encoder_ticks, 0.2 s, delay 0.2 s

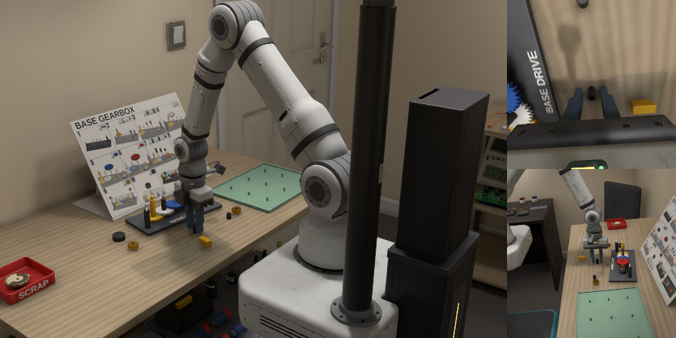R joints 8 41 116 0 23 91, 523 -68 781, 0 0 -100, -99 15 0, 27. Torso joints 480. Base. Camera -466 941 1511, 57 -73 -37, -79 -61 0
2142,2509,3373,2045,2312,3080,27,480,0,0,2048

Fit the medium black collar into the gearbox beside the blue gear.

2142,2508,3372,2044,2313,3081,0,480,0,0,2048
